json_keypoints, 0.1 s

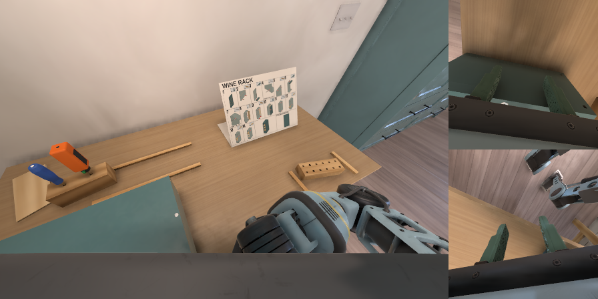R 208 -62 105, -1 1 -100, -91 43 1, 50. L 117 565 111, 0 0 -100, 90 44 0, 67. Base. Head 0 50. Camera 180 0 572, 64 0 -77, 0 -100 0
{"right": {"points": [208.9, -62.7, 224.7, 239.6, -76.6, 104.4, 176.5, -47.0, 105.0]}, "left": {"points": [116.7, 564.9, 231.2, 155.9, 584.1, 111.3, 78.0, 545.9, 111.1]}, "base": [0.0, 0.0, 0.000], "head": [0.001, 0.873]}

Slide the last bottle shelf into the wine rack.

{"right": {"points": [208.7, -62.3, 224.8, 239.4, -76.4, 104.5, 176.3, -46.7, 105.1]}, "left": {"points": [115.0, 587.2, 235.0, 147.0, 602.8, 115.1, 83.9, 571.8, 114.8]}, "base": [-0.1, 0.2, 0.000]}
